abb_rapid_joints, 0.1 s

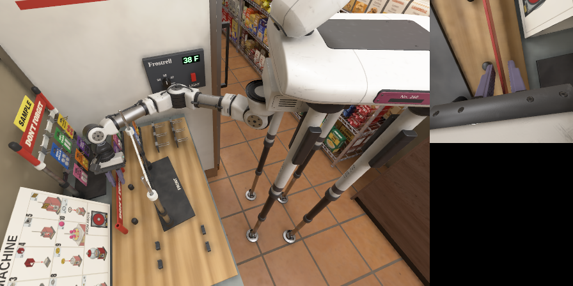R joints 23 86 -84 75 106 -83 -61, 801 232 951, -16 37 -92, 93 38 0, 24. Torso joints 667. Base. Camera 371 592 1683, 5 -62 -78, -100 -6 -1
MoveAbsJ [23.1,86.4,-84.0,74.9,105.7,-83.4,-61.1], vmax, fine, tool0;
g_MoveTo 24.4;
Set_torso [666.9];
Set_base [0.0,0.0,0.0];

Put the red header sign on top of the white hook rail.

g_MoveTo 0.4;
Set_base [-0.1,0.0,0.0];
